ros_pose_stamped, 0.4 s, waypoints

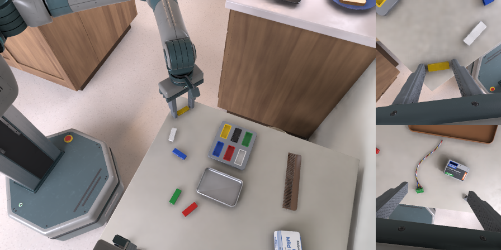R 698 -225 159, 0 0 -100, 0 -100 0, 128. L 608 294 16, 0 0 -100, -52 -85 0, 57. Camera 834 -151 791, -21 44 -87, 92 40 -1
right_pose: {position: {x: 0.6979, y: -0.2245, z: 0.1589}, orientation: {x: 1.000, y: 0.000, z: -0.001, w: 0.001}}
right_gripper: {position: 0.1280}
left_pose: {position: {x: 0.6077, y: 0.2938, z: 0.0160}, orientation: {x: -0.962, y: 0.273, z: 0.002, w: 0.000}}
left_gripper: {position: 0.0573}

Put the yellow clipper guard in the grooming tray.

right_pose: {position: {x: 0.6979, y: -0.2246, z: 0.1589}, orientation: {x: 1.000, y: 0.000, z: 0.000, w: 0.001}}
left_pose: {position: {x: 0.6076, y: 0.2939, z: 0.0160}, orientation: {x: -0.962, y: 0.273, z: 0.002, w: 0.000}}
left_gripper: {position: 0.0403}
